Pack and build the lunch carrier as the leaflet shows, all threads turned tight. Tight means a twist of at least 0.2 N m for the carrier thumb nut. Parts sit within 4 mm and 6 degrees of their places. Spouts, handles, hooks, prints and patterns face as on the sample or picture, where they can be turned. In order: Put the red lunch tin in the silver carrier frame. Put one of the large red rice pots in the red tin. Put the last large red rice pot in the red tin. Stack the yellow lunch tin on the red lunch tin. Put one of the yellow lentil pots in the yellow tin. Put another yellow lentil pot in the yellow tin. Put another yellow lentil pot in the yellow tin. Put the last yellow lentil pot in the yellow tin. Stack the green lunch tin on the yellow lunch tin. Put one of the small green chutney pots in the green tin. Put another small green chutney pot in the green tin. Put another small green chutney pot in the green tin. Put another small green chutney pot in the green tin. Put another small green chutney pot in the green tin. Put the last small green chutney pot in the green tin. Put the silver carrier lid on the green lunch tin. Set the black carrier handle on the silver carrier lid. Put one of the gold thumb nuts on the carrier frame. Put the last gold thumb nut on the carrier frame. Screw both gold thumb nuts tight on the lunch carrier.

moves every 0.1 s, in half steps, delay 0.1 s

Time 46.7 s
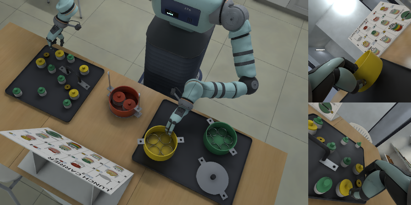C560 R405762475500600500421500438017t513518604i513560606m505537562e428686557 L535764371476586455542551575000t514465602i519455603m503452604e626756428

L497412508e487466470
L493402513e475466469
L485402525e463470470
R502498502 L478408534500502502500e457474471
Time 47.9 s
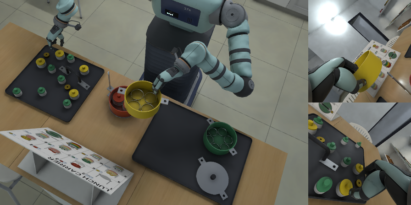C560 R405762475500600500421500438017t513518604i513560606m505537562e428686557 L517721395461586468565551557000t514465602i519455604m503453604e611738413

L457470564502532502500
L464480552502530502500
L471494543502526502500
L476508538502518502500
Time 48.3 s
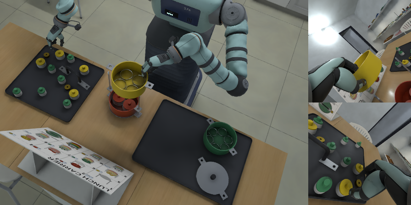C560 R405762475500600500421500438017t513518604i513560606m505537562e428686557 L507716409455587479576550541000t514465602i519455604m503453604e603734411

L481528530500508502500
L488542521i497517491m501509495
L497538512
L501524506
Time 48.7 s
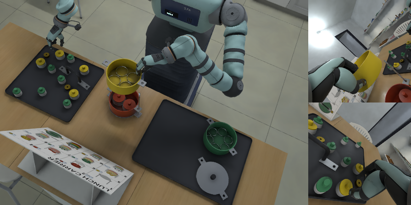C560 R405762475500600500421500438017t513518604i513560606m505537562e428686557 L502724414453586482578550536000t514465602i519455603m504453604e600739413

L502510502
hold
L504496502
hold
L504496502500502500500
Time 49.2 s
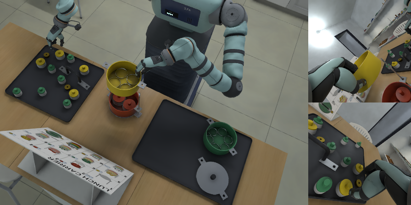C560 R405762475500600500421500438017t513518604i513560606m505537562e428686557 L502726415453586482578550536000t514465602i518455603m504453604e601742414

L504494500500506498500
L504494498498512498500
L504492500496516498500
L504494500494516495500
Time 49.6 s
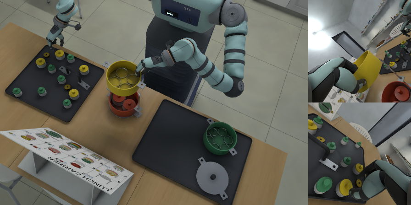C560 R405762475500600500421500438017t513518604i513560606m505537562e428686557 L503726414454587484582549531000t514465602i518455604m504453604e602740414

L504504500496510496500
L504518500
L504536500500502502500
L504546502
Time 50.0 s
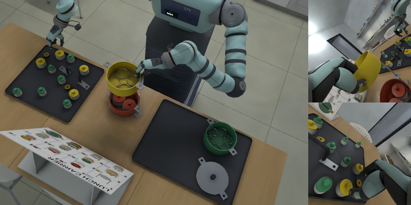C560 R405762475500600500421500438017t513518604i513560606m505537562e428686557 L503730414455588485585547525000t514465602i518455604m504453604e603740413

L504540502
L502526502
L502512502
hold
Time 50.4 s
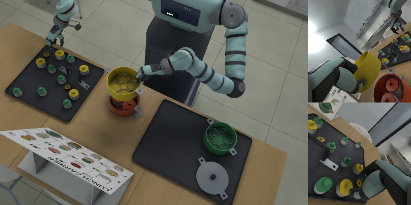C560 R405762475500600500421500438017t513518604i513560606m505537562e428686557 L503738414455588486585547524000t514465602i518455604m504453604e606747417

hold
hold
hold
hold
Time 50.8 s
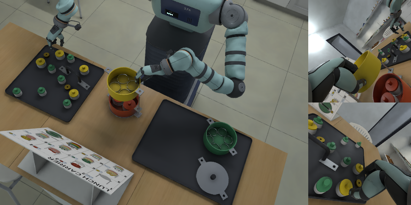C560 R405762475500600500421500438017t513518604i513560606m505537562e428686557 L503738414455588486585547524000t514465602i518455604m504453604e606747417

L504494500
hold
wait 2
L502500500498500500500
L502506502
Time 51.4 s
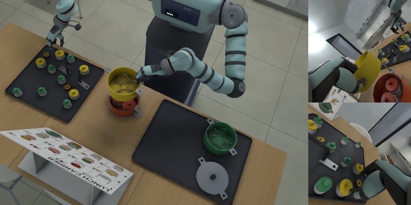C560 R405762475500600500421500438017t513518604i513560606m505537562e428686557 L503738414455588486585547524000t514465602i518455604m504453604e606747417

L502510502
L502512502
L504512500500500500500
L504510500
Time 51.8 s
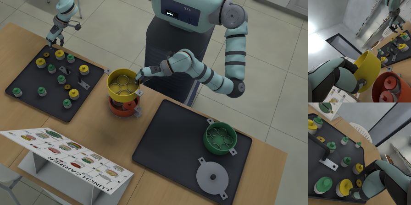C560 R405762475500600500421500438017t513518604i513560606m505537562e428686557 L503741414455588485585547524000t514465602i518455604m504453604e606748418

hold
L502498502
hold
hold
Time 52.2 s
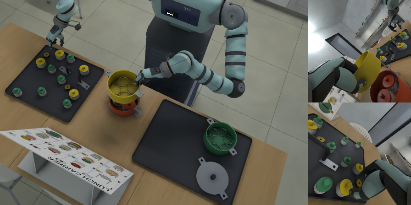C560 R405762475500600500421500438017t513518604i513560606m505537562e428686557 L503743414456588485585547524000t514465602i518455604m504453604e607749419

L504502502
L504512502500502502500
L502526502
L502536500
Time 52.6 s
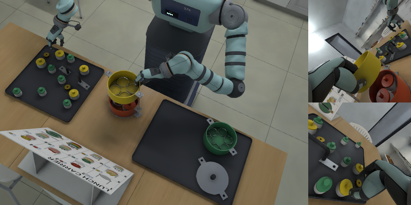C560 R405762475500600500421500438017t513518604i513560606m505537562e428686557 L503745414456588486585547524000t514465602i518455604m504453604e608750419

L504544500
L504548502
L502542502
L502532502e504522519
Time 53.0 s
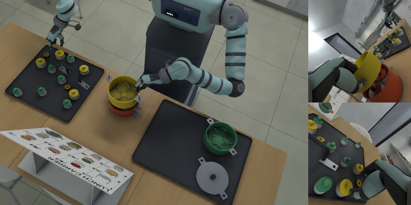C560 R405762475500600500421500438017t513518604i513560606m505537562e428686557 L503755414455588486585547523000t514465602i518455604m504453604e610756424

L504520502e502516514
L504510502500500500500t503484492i499513494m500506496e501508508
L502504500t501494498i499504498m500502499
Lt500501500i499500500m500499500
